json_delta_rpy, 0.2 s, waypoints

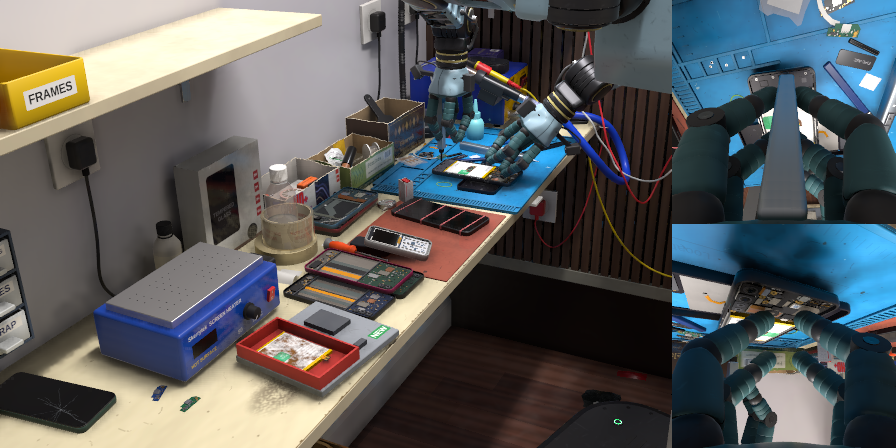R 378 -26 44, 54 46 -70, -65 76 0, 14, tips 19 -15 131, 19 15 131, -19 15 131, -19 -14 131. L 485 -12 82, 0 4 -100, 7 -100 -4, 7, tips 19 13 131, 19 -10 131, -19 -5 130, -19 5 130. Base. Camera -528 1255 645, 66 -62 -42, -70 -71 -5

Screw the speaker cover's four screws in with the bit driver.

{"right": {"position": {"x": -0.1, "y": -0.9, "z": -6.3}, "rotation": {"roll": -0.2, "pitch": 0.2, "yaw": 0.0}, "grip": 0.15, "thumb": {"thumb_x": 1.2, "thumb_y": -1.7, "thumb_z": 0.5}, "index": {"index_x": 0.0, "index_y": 0.7, "index_z": 1.4}, "middle": {"middle_x": 0.0, "middle_y": 0.4, "middle_z": 0.1}, "ring": {"ring_x": 0.0, "ring_y": -0.4, "ring_z": 0.1}}, "left": {"position": {"x": 10.3, "y": -17.2, "z": -0.5}, "rotation": {"roll": -0.2, "pitch": -0.4, "yaw": 63.5}, "grip": 0.00, "thumb": {"thumb_x": 0.2, "thumb_y": -16.6, "thumb_z": -6.8}, "index": {"index_x": 1.0, "index_y": 24.0, "index_z": -14.0}, "middle": {"middle_x": 0.0, "middle_y": 19.9, "middle_z": -11.7}, "ring": {"ring_x": 0.0, "ring_y": -20.9, "ring_z": -12.0}}, "base": {"forward": -0.1, "left": -0.1, "turn_left": 0.0}}
